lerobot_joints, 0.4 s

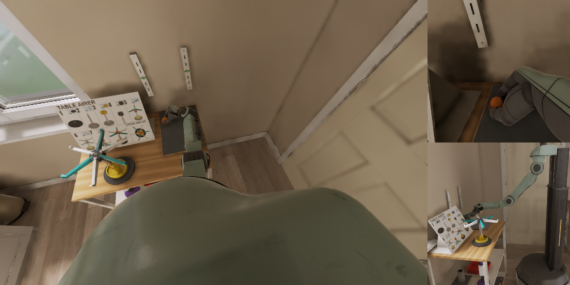R joints 19 35 48 47 -47 -3, 826 -71 37, 24 66 -71, 93 -36 -1, 12, tips 19 33 148, 21 76 149, 8 52 86, -13 48 76. Torso joints 597. Base. Camera 90 -33 822, 45 -25 -86, -49 -87 0
{"j1.pos": 18.6, "j2.pos": 35.4, "j3.pos": 48.2, "j4.pos": 47.3, "j5.pos": -47.3, "j6.pos": -3.4, "grip.pos": 11, "thumb_x.pos": 19.3, "thumb_y.pos": 32.9, "thumb_z.pos": 148.1, "index_x.pos": 20.7, "index_y.pos": 76.4, "index_z.pos": 149.3, "middle_x.pos": 8.2, "middle_y.pos": 52.4, "middle_z.pos": 85.6, "ring_x.pos": -13.5, "ring_y.pos": 48.2, "ring_z.pos": 76.1, "t1.pos": 597.1, "forward.pos": 0.0, "left.pos": 0.0, "turn_left.pos": 0.0}

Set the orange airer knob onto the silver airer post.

{"j1.pos": 18.1, "j2.pos": 31.7, "j3.pos": 62.9, "j4.pos": 41.1, "j5.pos": -55.3, "j6.pos": 6.3, "grip.pos": 0, "thumb_x.pos": 23.8, "thumb_y.pos": 72.4, "thumb_z.pos": 132.0, "index_x.pos": 27.8, "index_y.pos": 41.0, "index_z.pos": 133.0, "middle_x.pos": 8.3, "middle_y.pos": 52.5, "middle_z.pos": 79.0, "ring_x.pos": -13.5, "ring_y.pos": 48.7, "ring_z.pos": 71.5, "t1.pos": 597.1, "forward.pos": 0.0, "left.pos": 0.0, "turn_left.pos": 0.0}
